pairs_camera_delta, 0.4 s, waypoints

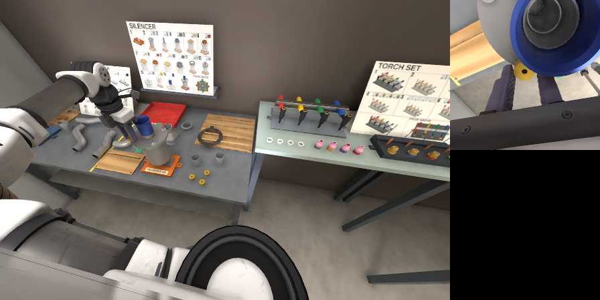R -354 -50 575, 0 67 75, 92 29 -26, 27. Base. Head 11 49. Camera 610, 0 -66 -75

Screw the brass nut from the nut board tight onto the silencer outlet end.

position x=+0 y=+0 z=+0 rotation rx=+0.0 ry=+1.8 rz=+2.1 grip=-27 | base forward=+0 left=+0 turn_left=+0.0 | head pan=-0.1 tilt=+0.0
